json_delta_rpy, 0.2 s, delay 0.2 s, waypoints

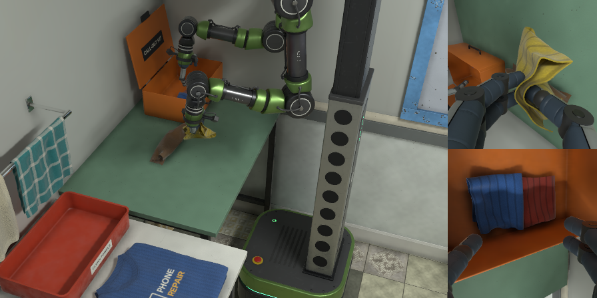R 574 -129 187, 9 -44 -89, 0 -90 44, 89, tips 0 -54 146, 12 53 146, -12 53 147. L 372 261 229, 16 -63 -76, 4 77 -64, 0, tips 0 8 147, 12 -6 148, -12 -5 147. Base. Camera -290 1824 1401, 27 -75 -60, -94 -34 1

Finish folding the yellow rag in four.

{"right": {"position": {"x": 0.0, "y": 0.2, "z": -0.5}, "rotation": {"roll": 0.2, "pitch": 0.7, "yaw": -0.4}, "thumb": {"thumb_x": 0.0, "thumb_y": -0.6, "thumb_z": 0.0}, "index": {"index_x": 0.0, "index_y": 0.2, "index_z": -0.3}, "middle": {"middle_x": 0.0, "middle_y": 0.4, "middle_z": 0.0}}, "left": {"position": {"x": -2.4, "y": -6.9, "z": -38.0}, "rotation": {"roll": -2.2, "pitch": 2.0, "yaw": -2.1}, "grip": 0.01, "thumb": {"thumb_x": 0.0, "thumb_y": -24.6, "thumb_z": -13.5}, "index": {"index_x": 0.0, "index_y": 18.9, "index_z": -9.9}, "middle": {"middle_x": 0.0, "middle_y": 18.6, "middle_z": -9.6}}, "base": {"forward": -0.4, "left": 0.1, "turn_left": 0.0}}
